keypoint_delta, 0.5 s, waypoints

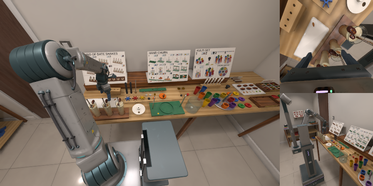R -262 549 494, -9 99 -10, 69 -1 -72, 100. Base. Head -95 47. Camera 737, 0 73 69, 100 0 0

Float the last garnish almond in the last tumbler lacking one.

R518510495526491550381492484 B500500500 E501500
